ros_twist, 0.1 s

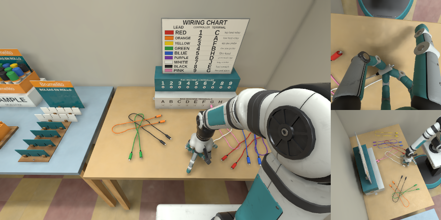R 403 28 874, 1 0 -100, 77 64 1, 12, tips 0 -14 132, 97 -31 141, 8 11 132, -8 11 132, -99 -32 141. Base. Head 0 45. Camera 23 187 1557, 71 0 -71, 0 -100 0

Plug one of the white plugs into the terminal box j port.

twist: {linear: {x: 0.001, y: -0.002, z: 0.010}, angular: {x: 0.00, y: 0.00, z: 0.00}}
gripper: {position: 0.000}
thumb: {thumb_x: 0.000, thumb_y: 0.000, thumb_z: 0.000}
index: {index_x: 0.000, index_y: 0.000, index_z: 0.000}
middle: {middle_x: 0.000, middle_y: 0.000, middle_z: 0.000}
ring: {ring_x: 0.000, ring_y: 0.000, ring_z: 0.000}
little: {little_x: 0.000, little_y: 0.000, little_z: 0.000}
cmd_vel: {linear: {x: 0.000, y: 0.000}, angular: {z: 0.00}}
head: {pan: 0.00, tilt: 0.00}
